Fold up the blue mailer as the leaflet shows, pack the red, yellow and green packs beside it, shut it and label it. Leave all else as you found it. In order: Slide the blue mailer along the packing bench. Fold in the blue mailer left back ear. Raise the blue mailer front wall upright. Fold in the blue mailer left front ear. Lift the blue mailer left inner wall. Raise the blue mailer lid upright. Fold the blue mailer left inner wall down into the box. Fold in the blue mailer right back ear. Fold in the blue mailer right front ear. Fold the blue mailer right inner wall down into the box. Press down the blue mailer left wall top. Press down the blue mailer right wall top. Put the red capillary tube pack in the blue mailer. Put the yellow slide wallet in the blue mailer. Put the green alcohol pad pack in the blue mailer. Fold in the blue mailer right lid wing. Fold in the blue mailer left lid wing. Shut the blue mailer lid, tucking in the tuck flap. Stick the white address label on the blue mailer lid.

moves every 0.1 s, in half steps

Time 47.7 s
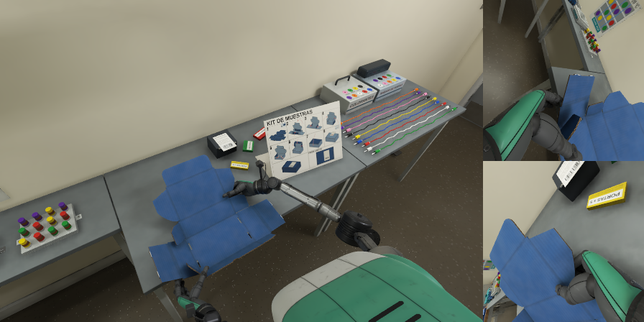C547 R494722406412515455470557576001t515537624i521553626m504553625r488550622l473552610e605691351 L470726323500522598586450512096t516512623i521394624m504394626r487393622l472398603e512718199

Rt506542474i498475487m501490494
Rt505539476i496474486 Le492500497
Rt503539476i494473486m500492496r500499500l500499500 Le475498494
Rt504537477i497472485 Le461498492
Rm501491496 L499498498500504504500i500502501r500502500l500499500e455494488
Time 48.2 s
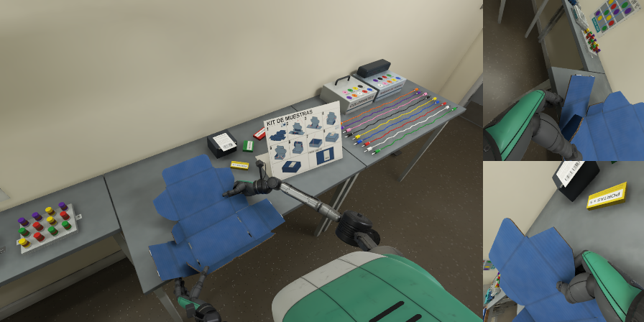C547 R494722406412515455471557576000t516542623i521554626m503551623r488548622l473550610e605690351 L470726323499522598586450512096t516512623i521394624m504394626r487393622l472398603e507718198

L495496494499518516500t500495501i500504501m500501500e447484472
L490490489496532529500t500498501i500501501e427468457
L491490485495540533500t499494502i500501501m500503500e409454452
L491490485494540536500t499502500i500497499m500501500e408448454
L492490488493534538500e423452467
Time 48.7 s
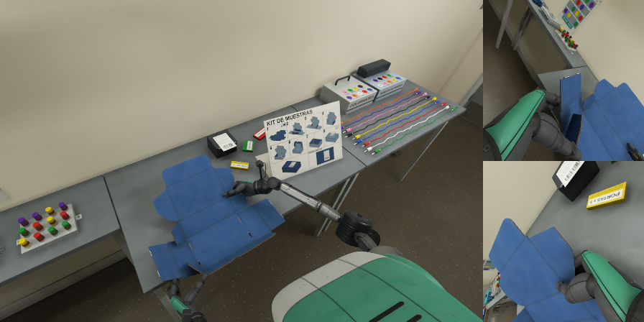C547 R494723406412515455471557576000t516541623i521554626m502550623r488548622l473550610e605691351 L468724320521527594595472487096t515508624i521398625m504396626r487395622l472397603e487709188

Rt503537478i497471485m503491495 L494490492495526542500t500503499e449462480
L498490496495514546500
L502492499495506551500
L503494501496500553500
R501498497503500503500 L506494504497496550500e545524508
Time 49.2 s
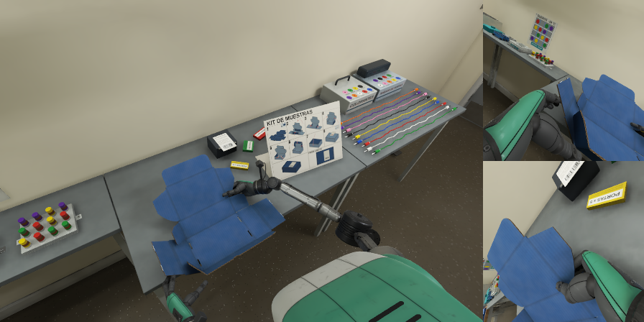C547 R494723406412515455471557576000t517541623i522554626m507550624r488548622l473550610e605690351 L468723319517542589596514475096t515511623i521397625m504396626r487395622l472397603e485706186

R505492491513500509500 L513492514502484537500
R509484485523498516500 L522490523509474524500
R513482481528496518500 L527490529514470520500i500498499e610546553
R514482478530494517500 L530490530513470518500e574534556
R512482474530492517500 L531490534511472519500i500497499e538530559
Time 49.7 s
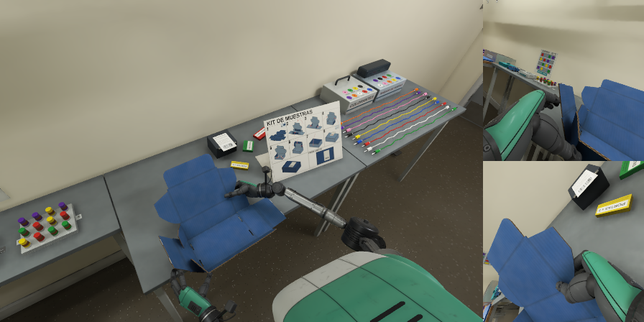C547 R497718403412514455463537585000t517541623i522554626m507551624r488548622l473550610e611695346 L473720325487537592592539497096t514511623i521398625m504396626r487395622l472397603e508717196

R513486472530490517500 L532492536509470520500e519530566
R514488469529490515500 L538492540506470517500e514528573
R515492466529490515500 L543492542499474512500t503498501e511524576
R514496465530490517500t502536478m498489493r501494497 L549494544492484506500t504497501i501500500e501518568
R515502462529490515500 L548496542487494500500e492514559
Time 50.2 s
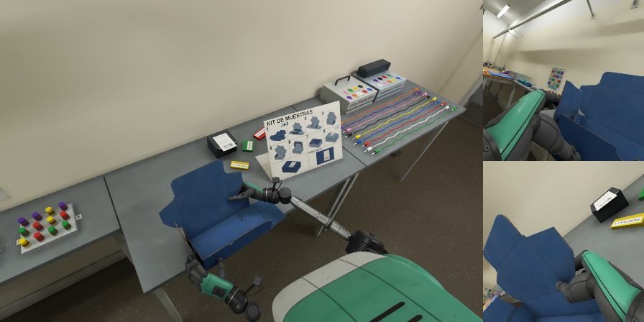C547 R501714396413513453453506588000t517542623i522554626m508552624r487548622l473550610e615704338 L483718335462532587584551518096t512512623i521394624m504396626r487395622l472397603e512723214

R515506460529490515500 L540498539478498495500t504495502i500503501m500502500r500502500e497510550
R515510462524490513500 L530500532472500493500t502492503i500505502m500504500r500507500l500504502e504508547
R507512472512494508500t501535479m497488493 L519502522480500496500t502491502i501507502l500505503e505504531
L506502513t504493502
Rt500535479r502492496 Lt506495502i501503501m501503500r501501500
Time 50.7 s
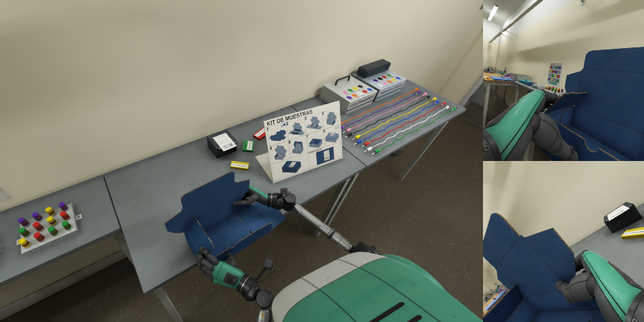C547 R505713390413513452450485586000t517542623i522554626m505552624r487549623l473550610e615709332 L490718340462547580586551511096t508510623i520397625m503397625r486399621l472401605e512724223

R497514488499496498500 Lt506496502i501502501m501502500
Lt507497502i501501501
Lt507497502
R495514489498498496500t501534480r502491495 L499502507497500497500t508498501
L501502513485496491500i500501500e495502527
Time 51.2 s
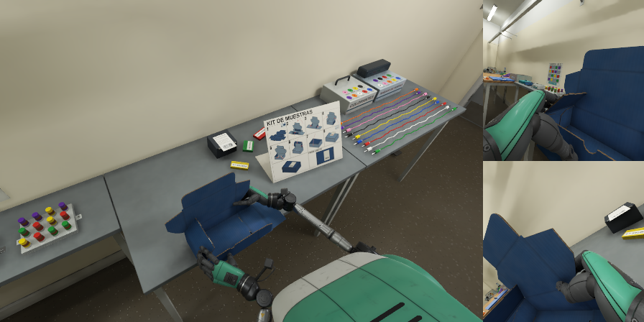C547 R505713390413513452450484585000t517542623i522553626m504552624r487549623l473550610e615709331 L490718340463548580586550510096t508511622i521397625m504397625r487399621l472402606e513725223

L504504518474492486500e488504550
L505504520466492485500r500501500e484502560
L503506521466494485500e484500565
Rt500535480r503490495 L502508519465494486500t505498502e480496567
L499508518464494484500e477494570
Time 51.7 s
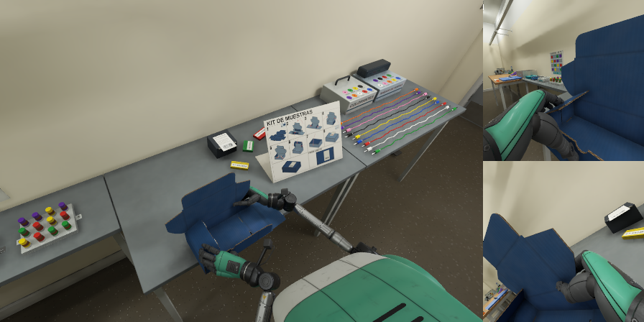C547 R505713390413513452450484585000t517542623i522553626m504552623r487549622l473550610e615709331 L492718343464571560590543504096t510510623i520400626m504397625r487397621l472402606e509725238

L498508519462496485500i501497499e479490569
L495510518463502486500e475488560
L493508508462518485500m500501501e465490534
Rt499535480r502489494 L490506498462534485500e466496507
L486508493465544486500i500496499m500500501r501500501l500498499e468500493
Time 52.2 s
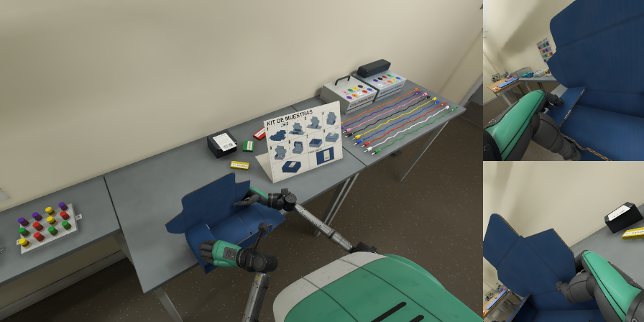C547 R505713390413513452450484585000t517541623i522553626m504551623r486549622l473550610e615709331 L492719344477591536594531483096t514509624i521400626m504395625r487398621l472402606e502722250

L482510491466548489500t501501500i500496499r501498501l500495497
L480510490471552494500i500495499r501497501
L477512489477554498500m500504501r500497500e445498471
L474514488482556499500i500499500r500499500e431494459
L474514486487558501500m501504502e430492449
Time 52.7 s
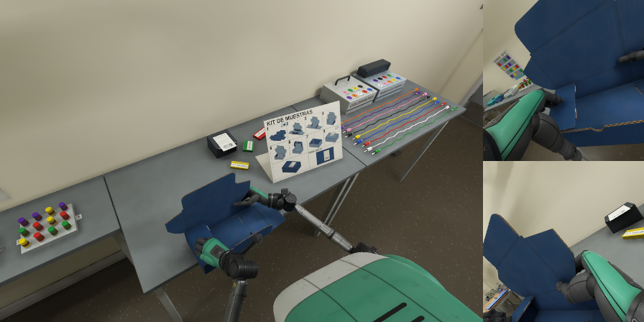C547 R505713390413512451450484585000t516541623i522553626m504551623r485548622l473550610e615709331 L488719340490597521575521437096t515510624i521396625m503394624r488394622l473400605e489722245

Rt498535480m501489494r505489494 L472514487491558504500m502503502
L470514487491558504500m502503502
L469514490491558504500
L468514493491558504500
L466514494493558503500
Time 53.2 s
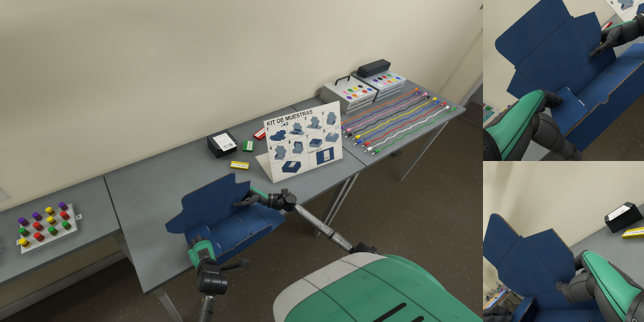C547 R505713390413513451450484585000t517541623i522553626m508551623r488549622l473550610e615710331 L481719337494598521532522408096t515510624i521396625m504397625r488395622l473400605e473717232

Rm497488493r502489494 L466514498495558503500t500498501i500502501m501503502r500503500l499498499
L468516502496556500500
L469516505498554496500t500496501i500505501m500504501l499500500
L471512509500550496500t500494502i500502501m500501500r500503500
L474506510502544495500t500484503i500505501m500504500r500505500l500502501
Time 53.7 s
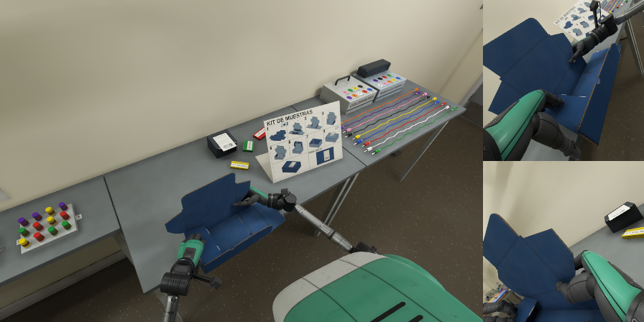C547 R505713390414513451450485585000t517541623i522552626m508551623r488548622l473550610e615710331 L474721338503597523483523404090t515506625i521402627m505399626r488398622l472402606e459708226

L478506510503538492500t501470503i500512502m500508500
Rt497535480i497474485m497487492 L481506511502534490500t501469501i500515502m500510500r500503500
L483506510502534490500t502467496i499518501m500511500r500503500l500501500
L485504509503532492500t501480495i499514500m500508500r500503500l500501501
Ri497473485m501490494r502488493 L487504510504532494500t499520498i500507497m500516499r500518500l500511503
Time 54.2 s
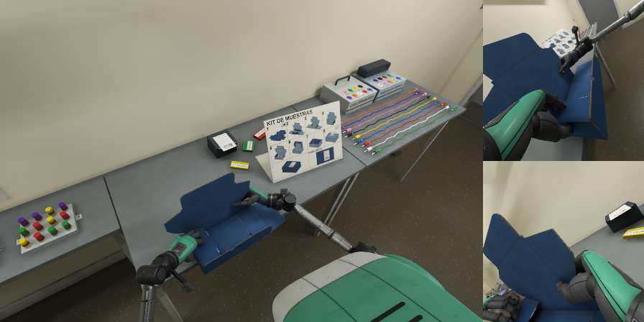C547 R505713390414512451450485585000t516541623i521553626m503551623r487548622l473550610e615709331 L471722341518596523455529415040t516468626i520416628m504410626r488404622l473406607e455704231

L488502512504532494500t498522497i501504496r500515500l499510502
L491504513504534494500t499526498i501497496m499506500r500504500l500504501
Rt497535480m502491495r506488492 L492504512504534494500t500504499i500500499m499508499r500503500l500504500
L492504512506536495500t500502500i500496501m499500500r500497500l500498500
L493506514505536502500t500497500i500499501m500501500r500500499l500501500
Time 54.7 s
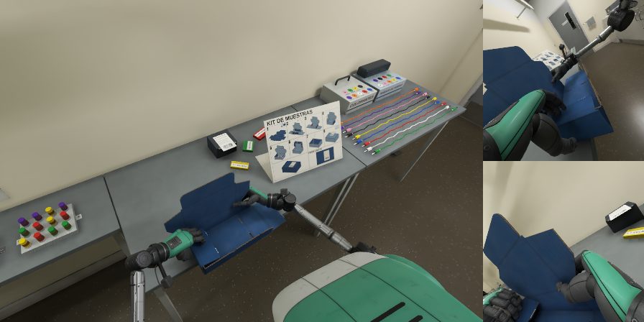C547 R505713389414512451450484585000t516540623i521553626m503551623r485547621l472550610e615710331 L470722345530593521433536435055t515490624i521418625m504422625r488418622l472415609e455703243

L500518515492534521500m500498501l500499500
L509526515483530539500t500497500i500503500m500501500r500503500l500503500
L507526510486518531500t500494500r500507500l500507500
L502520504491506515500t500492500i500504500
L497516499494500507500
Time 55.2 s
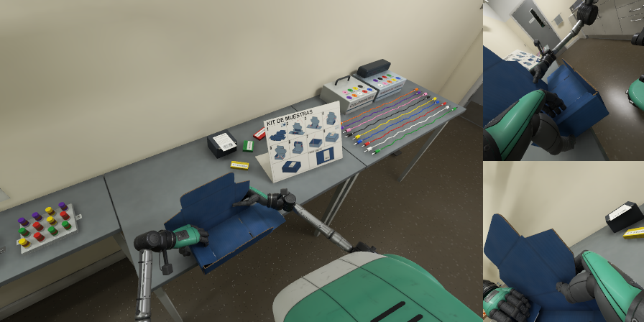C547 R505713390414512451450484585000t516540623i522553626m503551623r485547621l472550610e615710331 L471727347514599507415515450050t515484624i521420625m503420625r488422621l472421609e454697254

L497512499498498505500t500494500i500504500m501504500r500504500l500503500
L497512499498498505500i500504500l500503500
L497512499t500496500i500504500m500504500r500504500l500504500
Rm502490494r506487492 L496510500497500503500t500496500i500504500m500504500r500504500l500504500
L496508500496500506500i500504499m500504500r500504500l500504500
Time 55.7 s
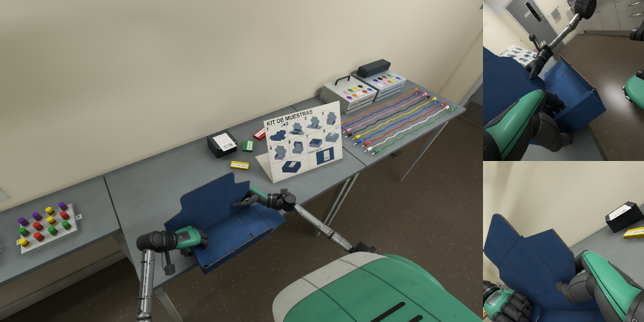C547 R505713389414512451450484585000t516540623i522552626m505551623r485547621l472550610e615710331 L470730347509599505415511449038t515477624i521424625m504425625r488428621l472426609e454697254

Rm500489493 L496508500493500510500t500497499i500504499m500504500r499500500l500503500
Rm497487492r505488493 L495508498492500512500t500497499i500504500m500504500r499500500l500503500
L495506498492500512500
R498516496m501490495 L495504498493500510500t500498500i500503500l500502500
L495504498493502510500t500497500i500503500m500503500
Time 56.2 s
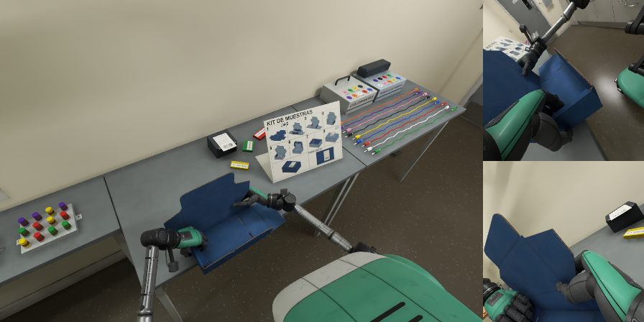C547 R505713389414512451450484585000t516540623i522552626m503550623r485547621l472550610e615710331 L469731346500600499414499449030t515473623i521428625m504429625r487429621l472430609e454696256

L494504496493504510500t500496500i500504500m500503500r501501500l500502500
Rt496536479m503492495 L492502497493504510500t500494499i500505499m500504500l500502500
L492502497496504506500t500494499i500506499m500504500l500502500
L492502497504502494500t501494498i500507499m500505499r500501500l500502500
Rm501490494 L492502497511500482500t501494499i500507499m500505499l500502500
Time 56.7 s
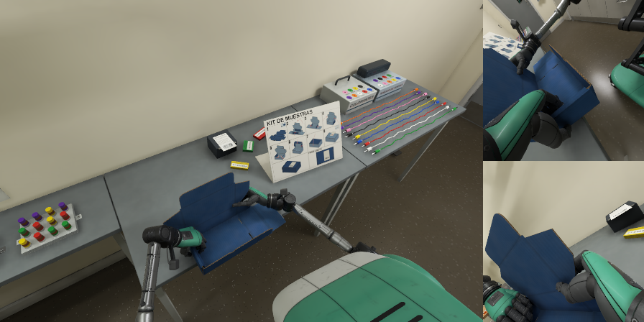C547 R505713389414512451449484585000t516540623i522552626m504550623r485547621l472550610e615710331 L467731345495600497413495452019t516466622i521431625m504432625r488430621l472433609e453695257

L491502495515500475500t500494499i500508499m500506499r500501500l500502500
L491502495516500473500t500494499i499509498m500506499r500501500l500502500
Rm503492495 L491500495516500473500t500493498i499510498m500507498r500501500l500503500
L492500497516500473500t501492498i500511498m500508498r500502500
L492500497516500473500t501492497i500511497l500503500
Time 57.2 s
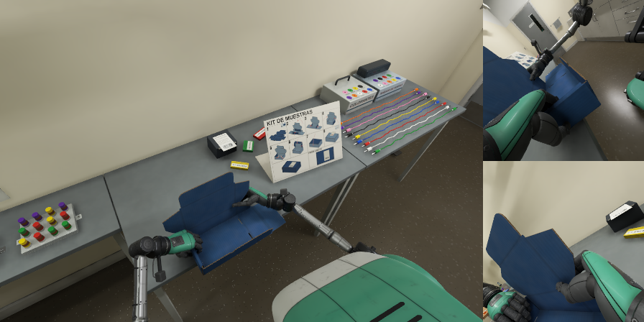C547 R504713389414512451449485585000t516540623i522553626m504550623r485547621l473550610e615710331 L467732345519598511415522453011t516461621i521435625m504435625r488432621l472436610e454699252

Ri497472484m501490494 L495500498512500479500t501490497i500511497m501508498r500502500l501503499
L498500501501500502500t502489496i499510497r500502500l501503499
L502502504486500522500t502488496i499509497l501503499
L505504506479500532500t502487495i500509497m500505498r500502500l500502500
L507508506480498533500t502486494i500510497m500506498r500502500
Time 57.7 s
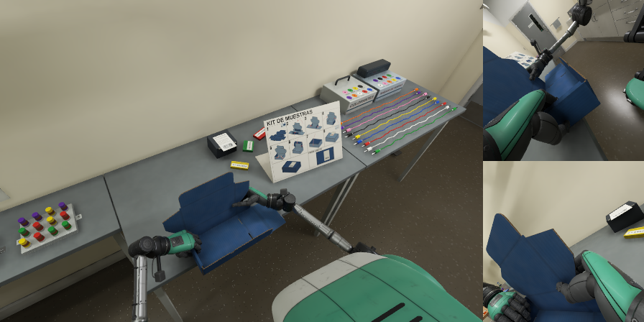C547 R504713389414512451450484585000t516540623i521553626m502550623r485547621l473550610e615710331 L467732345513599507413515453004t516459621i521439624m504440624r488434621l473439609e454698253

L507512506480498533500t502485494i500511497r500502499
L507514506478500534500t502483493m500506498r500503499l500501500
L507518506478500534500t502482492i499511496
L506518504480500529500t502479490i499512496m500507498l500501500
L503510503t502478489r500501500l500501500
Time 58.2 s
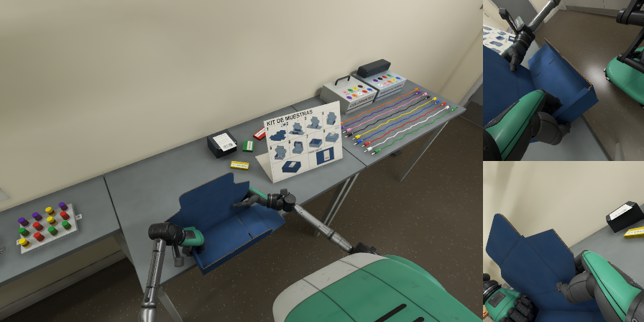C547 R505713389414512451450484585000t516540623i521553626m502550623r485547621l473550610e615710331 L467732345483598490414480453004t516460622i521441624m504442624r488438620l473440609e454693260

L498502501496500502500t502476488r500501500l500501500
L497502499501500497500t503474487i499512496l500501500
Lt503473486i499514495m501508497r500501500l500501500
hold
Lt503471485i500516494r500502500l500501500
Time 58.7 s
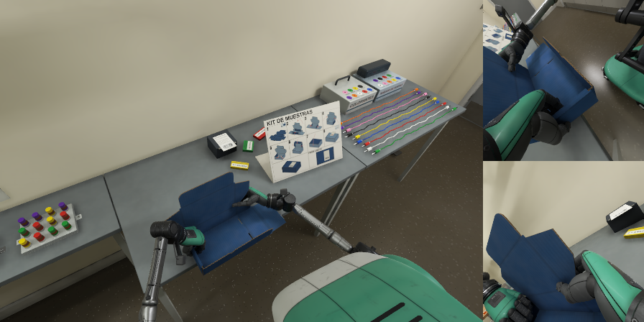C547 R504713389414512451450484585000t516540623i521553626m502550623r485547621l473550610e615710331 L467732345482598490414480453004t516460622i521440624m504441625r488439620l473442609e453693260

Rt498526487i498479490m503492495r504492495 L500504500501500497500t502479490i500511496m500506498r500501500
R500516500497496495500t498508497i499494498m501498499r501498499 L498502501506500489500t500494498i499503499m500502500r500499500
R501518502495494494500t500499500i500501500m499500500r500501500l500501500 L497502499509500482500t500501500i499499500m500499500l500499500
R501518502494496492500t499499500i500501500m498501500r499501500l500502500 Lt500501500i499499500m500499500r500497500l500497500
R502514504496500491500l500501500 L498500501504500494500t500502500i500498500m500498500r500497500l500497500
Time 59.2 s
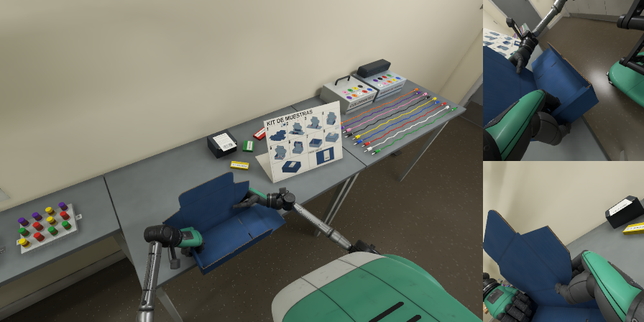C547 R504715389416514448447489584000t517538624i521555626m501552623r485549622l473551610e615709333 L467732345491599495413490452008t516462623i520439625m504439625r488438620l473440609e453694258

R503508503497500493500t499500499i500500499m500501499r500500499l500502500 L498494501508500488500t500502500i500498500m500498500r500497500l500497500
R506506499497500493500t499497499i500503499m500503499r500503500l500504500 L498482496510500480500t500508500i500493500m500493499r500493501l500492500
R506504499497500493500t498490500i500511499m500511501r500513500l500513500 L497450495513500476500t499515501i500488501m500488500r500488501l500489501
R506504499497500493500t498495501i500507500m501506502r500510500l500510500 L502422499513500481500t499519502i500483501m500484501r500486501l499483500
R507504501497500493500t499493501i500507500m501509502r501510500l500511500 L518420511512494492500t499520501i501482500m500483500r500485501l499482500e488486499
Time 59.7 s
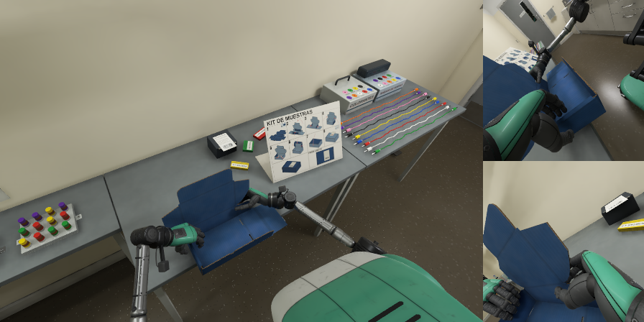C547 R506717390417518448446495584016t515531624i521563625m502560624r485559621l472563610e617707334 L468720346507600505413509451042t515480624i520422626m504424625r488423622l472424610e452694255

R509506500497500493500m502506501r501508500l500507500 L540438525511486504500t500519501i501484500m500484500r500483500l500482499
R511508499496500491500t500493500i500506500m501509501r502510500l500509500 L561468540509480515500i500491500r500489500
R512508501498500490500t500498500i500502500m501503500r502504500l500503500 L570496547509478520500i500497500r500495500
R512508503497500488500t500494500i500506500m501506500r501507500l500506500 L558538539506486513500l500499500
R512508501499500487500t500497500i500503500m501503500r500503500l500502500 L539574526
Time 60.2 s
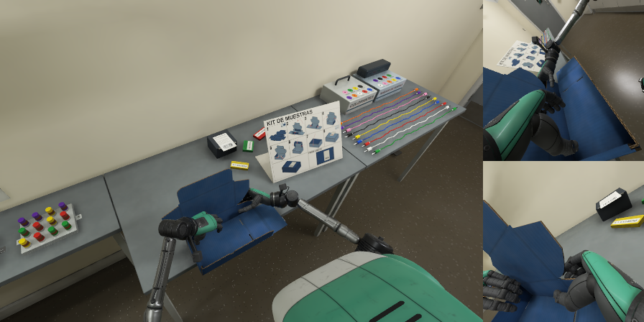C547 R509719390419524447446503584031t515524624i521570625m504570625r487571621l472573610e621703336 L482719356495599512420503440070t515496625i521411626m504411625r488410622l473409609e454695259

R512508501499500487500t500493500i500506500m500507500r500507500l500506500 L517594512
R512508501499500487500t500497500i500502500m500503500r500502500l500503500e517478514 L506590504
R512504503499500489500t500494500i500506500m500506500r500506500l500506499e516476515 L503566501
R514504502499498489500t500497500i500503500m500502500r500503500l500503499e514480511 L502544499
R514504502499498487500t500494500i500506500m500505500r500506500l500506500 L500534500
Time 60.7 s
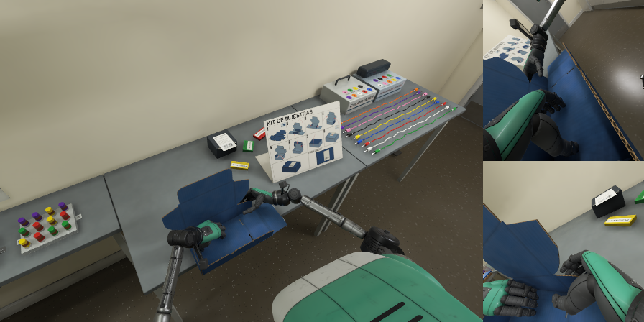C547 R513721390422532447447510584045t515517624i521577625m504577625r487577621l472579609e626698340 L484735357494599513420503440072t515498624i521411626m504411625r488410622l472409608e459701257

R515504504499500487500t500497500i500502500m500502500r500502500l500503500 L497546499t500498500
R513506505499500487500t500494500i500505500m500506500r500505500l501504500 L495546498499500498500
R512508508499498487500t500498500i500502500m500503500r500502500
R511506510499498487500t500494500i500506500m500506500r500506500l500506500 Lt502491501i500503500m500502500
R514504511498498486500t500498500i500503500m500502500r500502500l500502500 Lt502488501i500505500
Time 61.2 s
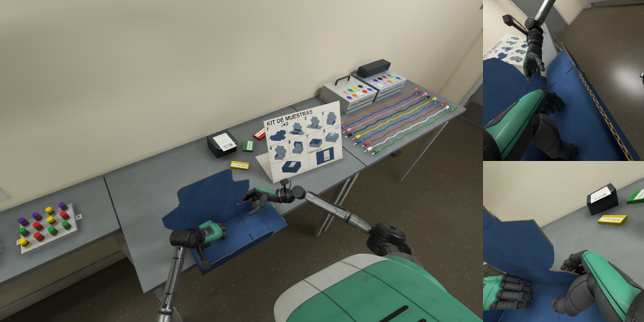C547 R517722390426540446447516583058t515510624i521584625m504584625r487584622l472587609e629693342 L485735357493599513421502439074t513499624i521410625m504412625r488410622l472409608e459701257

R493504503499500503500t500494500i500506500m500506500r500506500l500505500 L495504504500500500500t502489501
Rm500504500
Lt502493500
hold
hold
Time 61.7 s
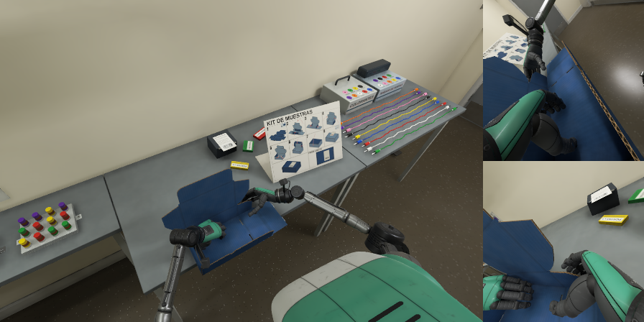C547 R516722391425539446447515583067t514506624i521588625m504588625r487589622l472591609e629694342 L484735357492599513421501439062t515491624i521415625m504412625r488410622l472409608e459701258

L500504500
hold
L500500500
hold
Lt500505500i500496500m500499500r500501500
L499500498t500507500i500495500m500498500
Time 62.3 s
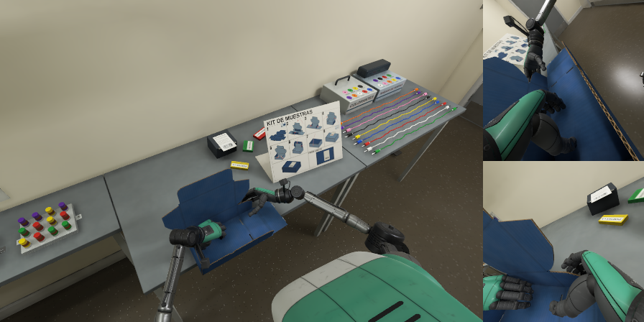C547 R516722391425538446447515583067t514506624i521588625m504588625r487589622l472591609e629694342 L484735357492599513421502439062t515490624i521415625m504412625r488410622l472409608e459701258

L499500498t500508500
Lt500506500
L500504500
L500510500t501502500
L500514500
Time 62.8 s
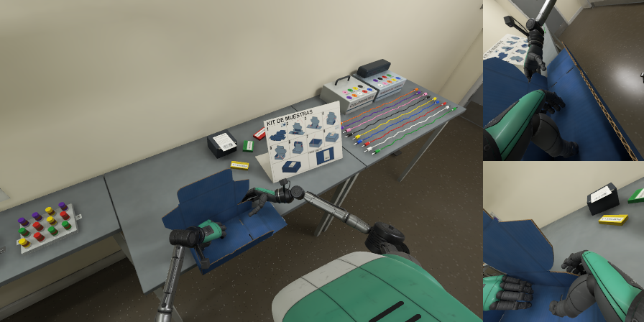C547 R516722391425538446447515583067t514506624i521588625m504588625r487589622l472591609e629694342 L484735357492599513421502439073t514498624i521411625m504411625r488411622l472409608e459701257

R501502502502500499500 L497520499t501500500
R506506508508494498500 L497524499499500498500
R514508516514490498500 L496530500t502498500
R516508521517488499500 L494530505t502497500
R516512521517486499500 L489532510t502496501
